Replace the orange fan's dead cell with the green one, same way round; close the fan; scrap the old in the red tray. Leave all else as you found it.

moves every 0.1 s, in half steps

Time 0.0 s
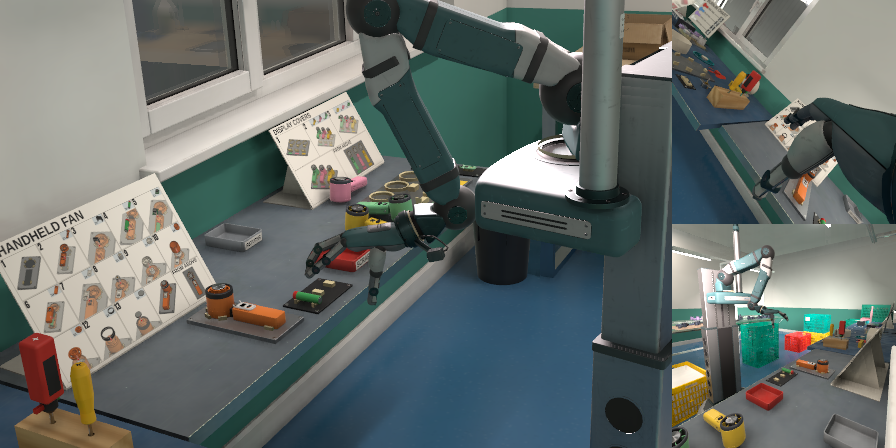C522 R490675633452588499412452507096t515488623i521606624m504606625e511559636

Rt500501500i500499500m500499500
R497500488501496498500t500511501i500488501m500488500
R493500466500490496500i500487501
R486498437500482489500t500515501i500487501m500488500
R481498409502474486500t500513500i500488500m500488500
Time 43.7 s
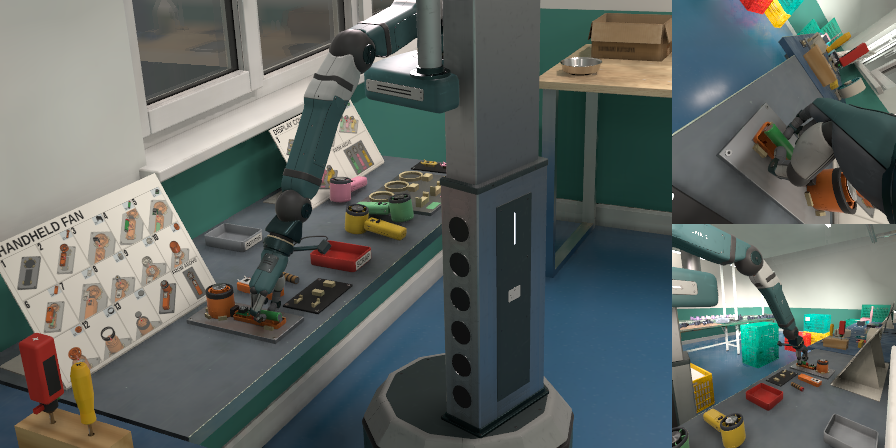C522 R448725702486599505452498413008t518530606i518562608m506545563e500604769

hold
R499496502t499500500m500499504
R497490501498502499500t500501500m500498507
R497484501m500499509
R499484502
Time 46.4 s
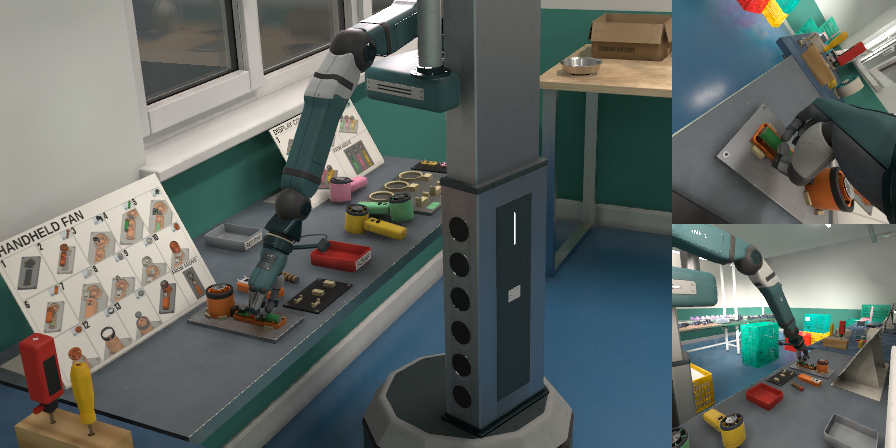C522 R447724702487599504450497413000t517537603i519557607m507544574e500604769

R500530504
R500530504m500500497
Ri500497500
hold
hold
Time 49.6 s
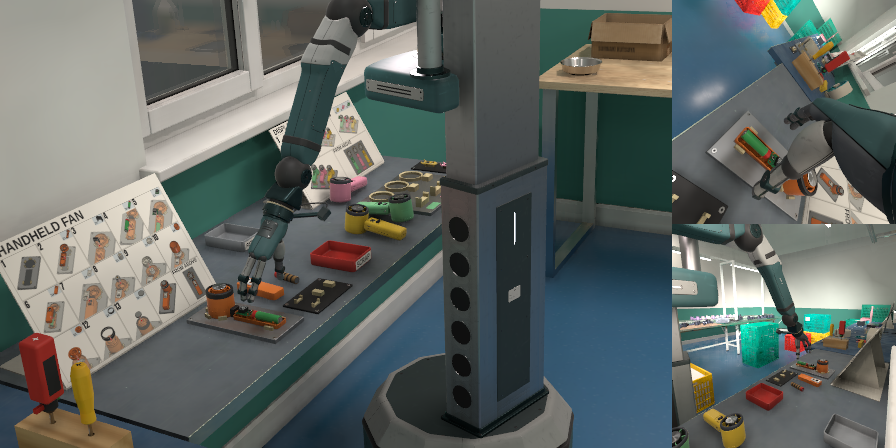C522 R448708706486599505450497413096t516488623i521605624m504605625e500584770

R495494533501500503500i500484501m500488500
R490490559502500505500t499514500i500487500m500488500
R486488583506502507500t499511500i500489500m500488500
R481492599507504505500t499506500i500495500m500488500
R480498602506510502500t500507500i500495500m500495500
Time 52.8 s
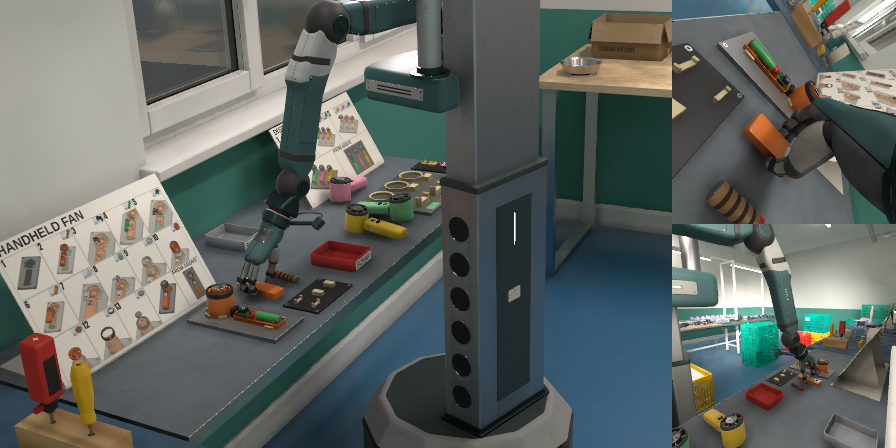C522 R442725742485598511440500420037t515521624i521572625m504572625e488590781

Rt500500501i500496500m500495500
Ri500501500m499500500
Rt500509498i500496499m500498499
Rt501518496i500492498m500497499
Rt501520495i500489497m501495498
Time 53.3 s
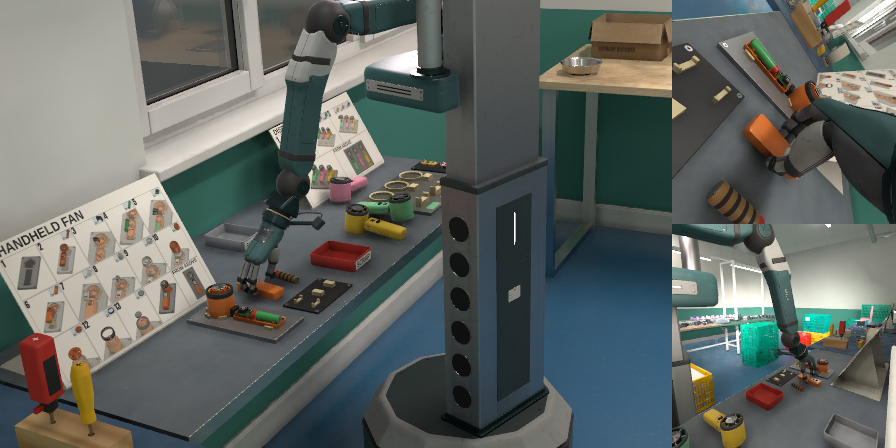C522 R442725742485598511440500420034t515522624i521570625m504570625e488590781

Ri500488497m500494498
R500484500t501519496i500487497m500492498
R500460500
R504438486500498500500t502519495
R510428467500494500500i499488497
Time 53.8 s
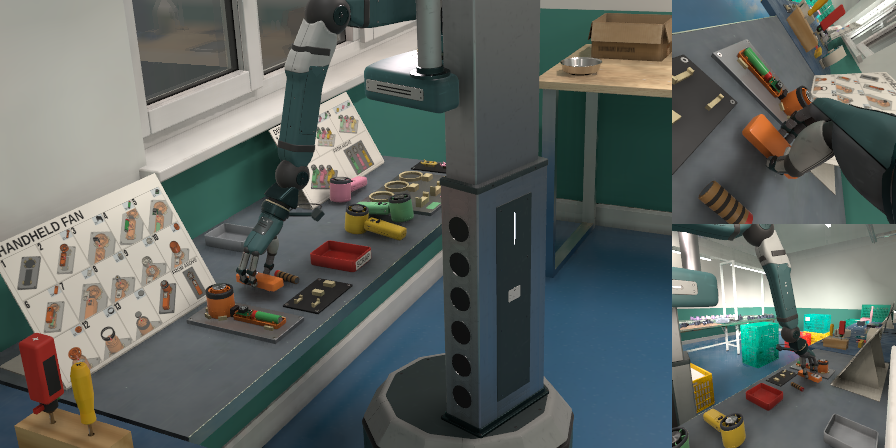C522 R442717741485598511440500420032t515523624i522569625m504570625e489583781

R516438437499492497500
R523462412499488497500
R524482395497488497500
R522492390496488498500
R509502395490492502500
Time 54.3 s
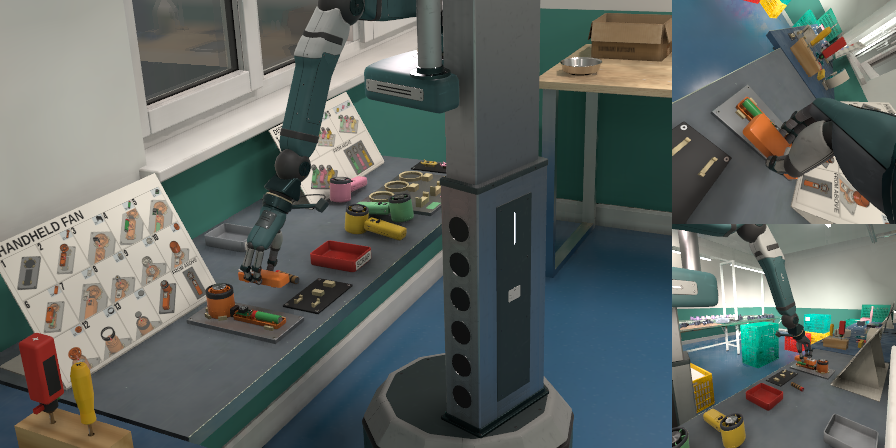C522 R446708722486599509447500415032t516523624i521569625m504570625e497580774

R492520407483496508500
R487534433483500508500
R492540468
R498532490
hold
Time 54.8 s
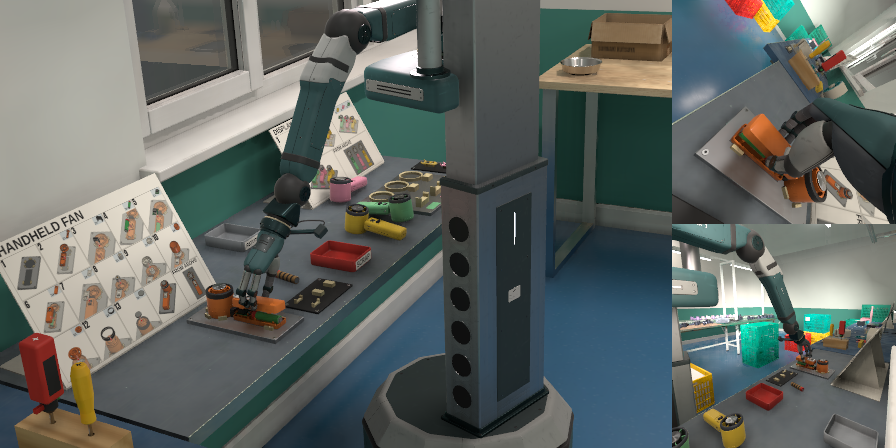C522 R445715704482598499450490414032t516523624i521569625m504570625e499594770

hold
hold
R501500503
R501502503499498502500
R503506503501498503500
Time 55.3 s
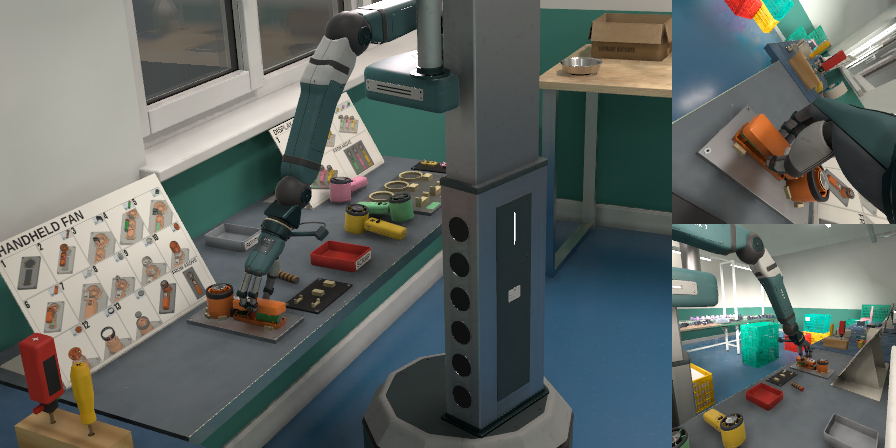C522 R445716704481598499450489414032t516523624i521569625m504570625e499595770

R503508503
R501508503
R500506500
R500506500
R499502497
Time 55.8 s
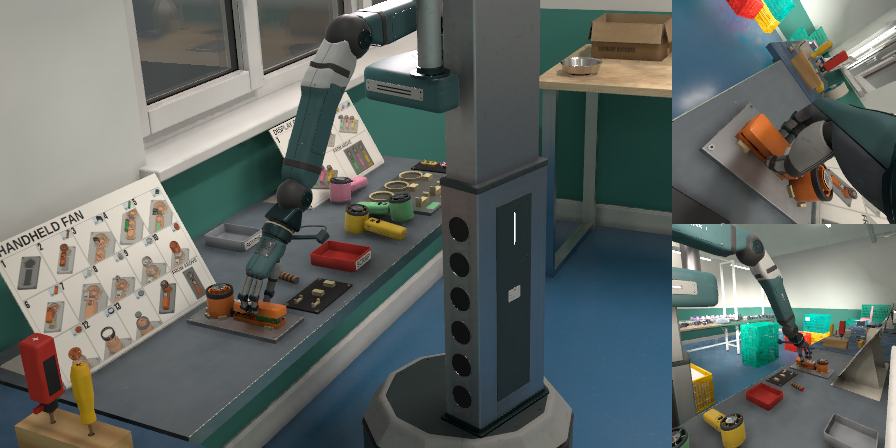C522 R445718705480598499451489414032t516523624i521569625m504570625e499596770

R499500497
R499500497
R499502497
R498504499
R500506500
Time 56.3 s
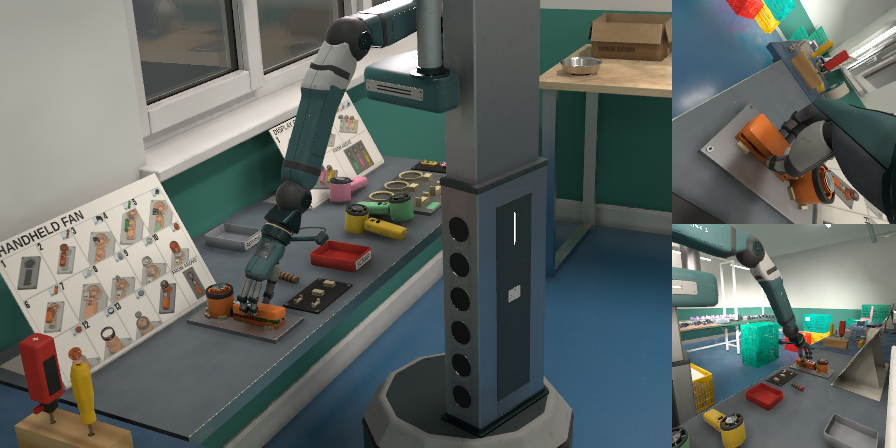C522 R444719704480598499451489413032t516523624i521569625m504570625e499597770

R500506500
R500506500
R497504503
R496502505
hold
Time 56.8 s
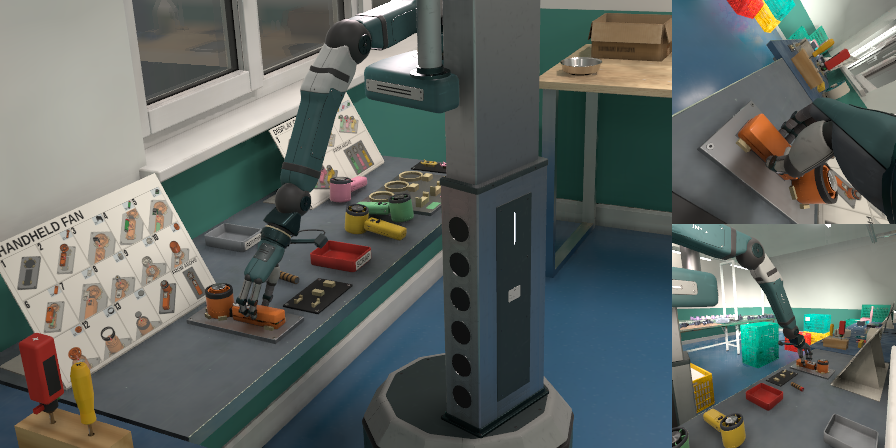C522 R444720704480598499451489414032t516523624i521569625m504570625e499599770

R500500504
R500500504503500499500
R501500503506500496500
R500502500509500493500
R499504497510500491500t500519495
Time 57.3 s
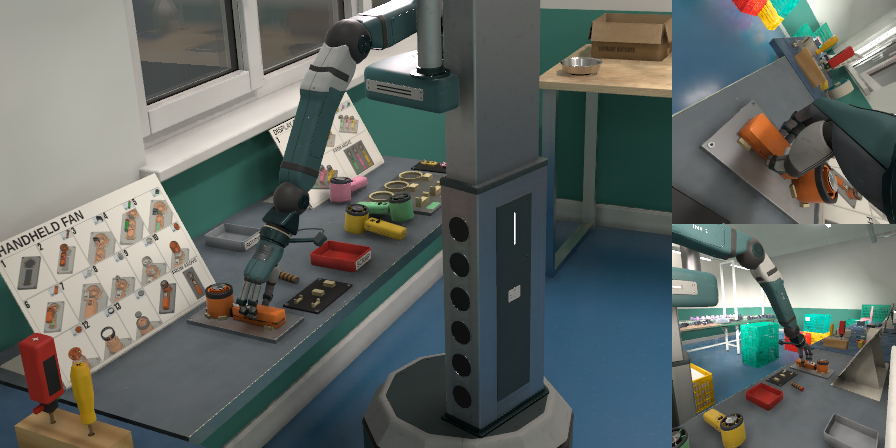C522 R444720705483598503451494413031t516523624i521570625m504570625e499599770

R499504497509500493500
R498504499506500496500
R498508499503500497500
R500512500
R500516500
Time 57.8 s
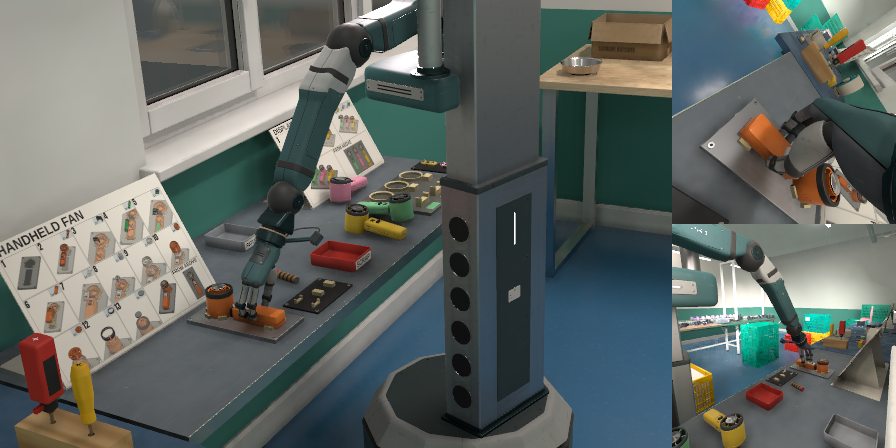C522 R444721704487599507451500413031t515523624i521569625m504569625e499601770

R500518500
hold
hold
R501508503
R501500503
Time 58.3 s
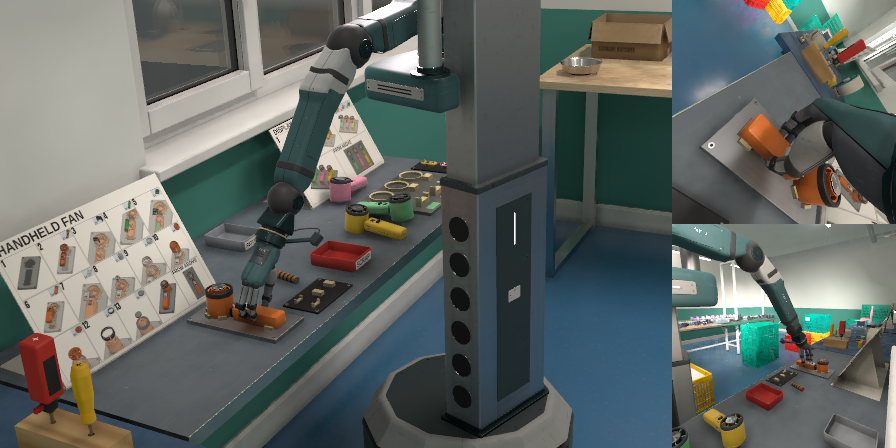C522 R444721704487599507451500413032t515522624i521569625m504569625e499601770

R499496502
R499492502
R499492502
R500494500
R500496500
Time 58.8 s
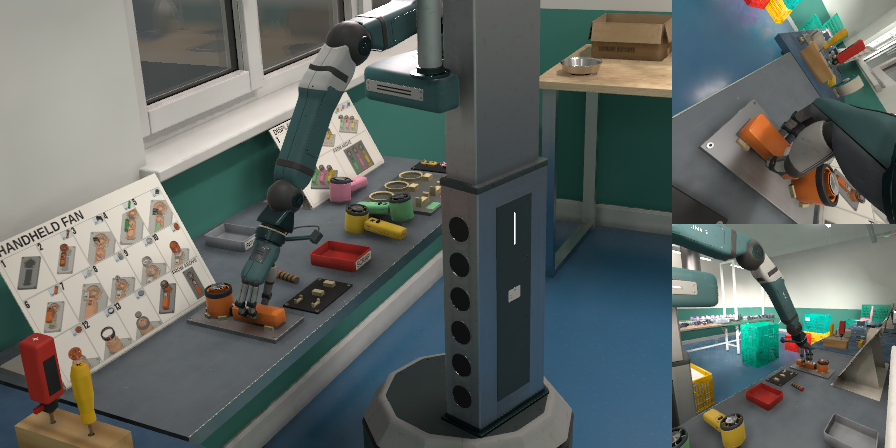C522 R444720704487599508451500413032t515523624i521569625m504569625e499600770

hold
hold
hold
R500502500
R500504500
R500504500
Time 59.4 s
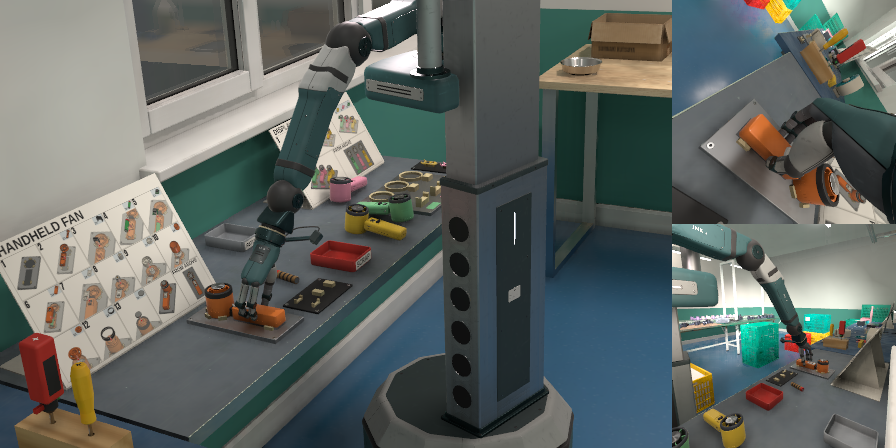C522 R444720704487599508451500413032t515523624i521569625m504569625e499600770

R500504500
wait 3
Rt500510498i500494499m500496499
Rt500499500i500499500m500499500
Rt500498500i500502500m500502500
Rt500496500i500504500m500504500
Rt500496500i500505500m500505500
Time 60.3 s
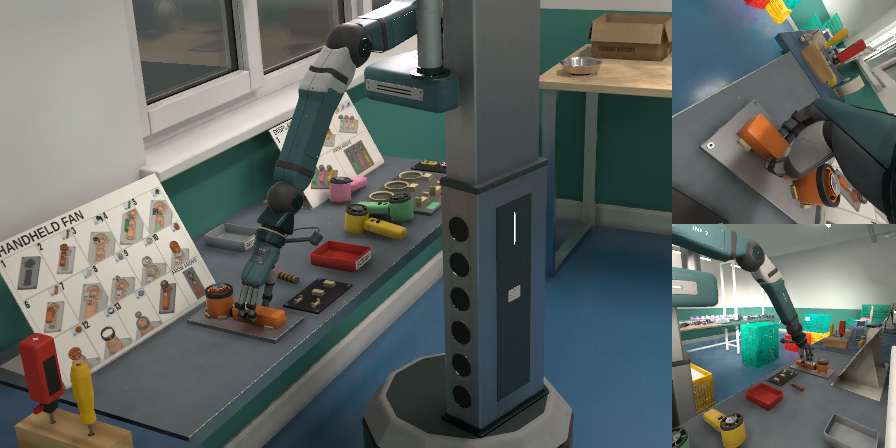C522 R444721704487599507451500413038t515519624i521572625m504572625e499601770

hold
Rt500499500m500503500
Ri500501500m500502500
Ri500501500
Ri500501500
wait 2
R499476502
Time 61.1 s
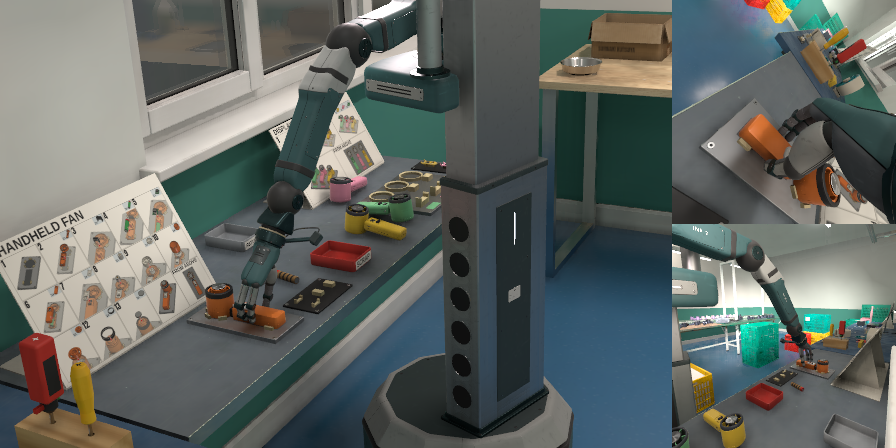C522 R444720704487599508451500413044t515517624i521576625m504576625e499601770

R502454505
R506444527500502500500
R512450553500504500500
R516470579500508500500
R521490598501510498500
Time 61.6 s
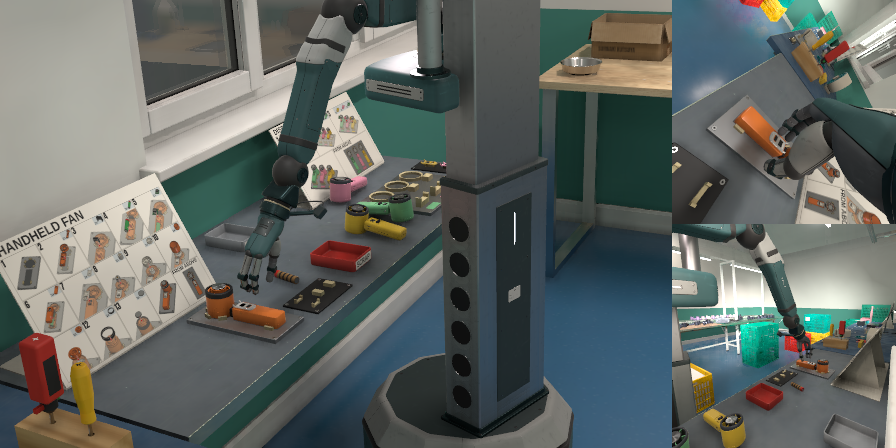C522 R447709717487599507448499415044t515518624i521576625m504576625e497583773

R523502608501512498500
R522502610501512498500
R524504611501514498500
R522504610501514498500
R521508607501514498500
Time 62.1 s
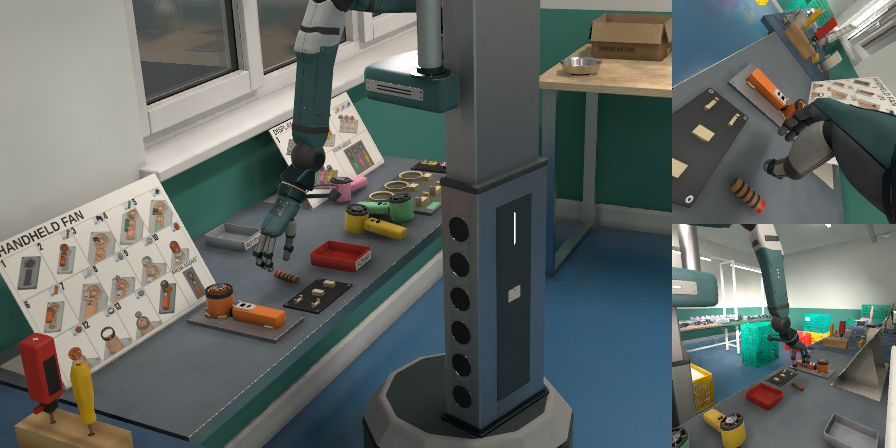C522 R453710742489599508439500421044t515518624i521576625m504576625e493573780

R519514598500514500500
R512524568500510500500
R506534537
R501524513
hold
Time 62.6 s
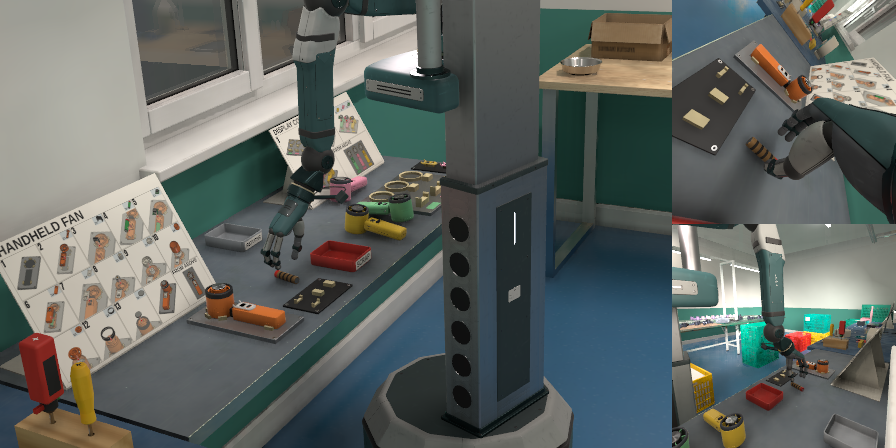C522 R456716757489599509433500425044t515518624i521576625m504576625e488576784

R499500502
R499500502
hold
hold
R498514504500500500500t500505500i500495500m500495500
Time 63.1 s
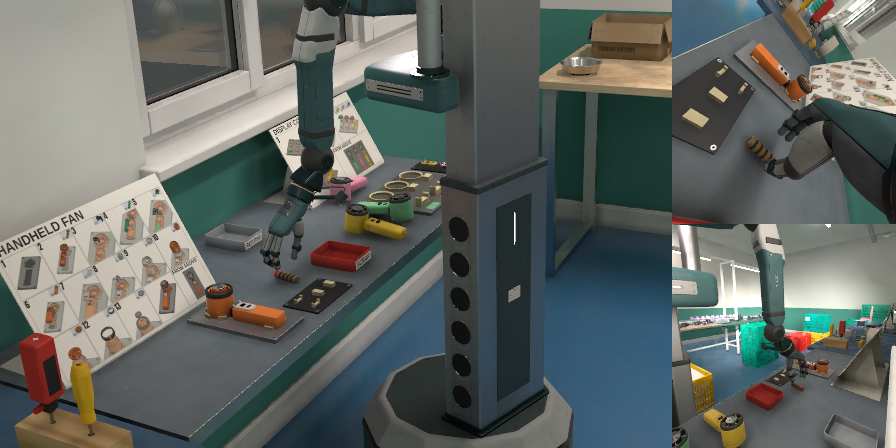C522 R456716757489599509433500425043t515518624i521576625m504576625e488576784

R496528505
R495536507502500501500m500495500
R494534504i500499500m500499500
R498530504t500508499i500495499m500497499
R501524503t500502500i500498500m500498500
